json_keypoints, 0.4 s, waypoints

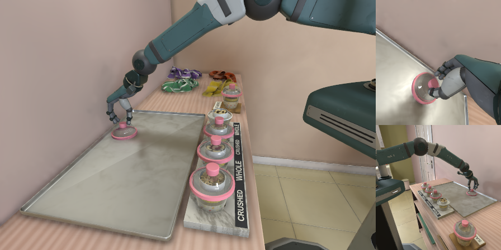R 479 638 60, 0 0 -100, 57 82 0, 37, tips 15 21 124, 21 73 126, 4 73 125. Base. Camera -215 596 375, 85 -25 -46, -30 -95 -2
{"arm": {"points": [479.0, 638.5, 179.7, 462.9, 615.0, 59.7, 495.1, 661.9, 59.7], "thumb": [15.1, 20.8, 124.2], "index": [21.3, 72.8, 125.6], "middle": [3.8, 72.6, 125.1]}, "base": [0.0, 0.0, 0.000]}

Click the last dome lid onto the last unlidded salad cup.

{"arm": {"points": [478.9, 638.9, 170.2, 463.1, 615.6, 50.2, 495.1, 662.1, 50.2], "thumb": [15.3, 20.7, 124.8], "middle": [3.8, 71.8, 125.2]}}
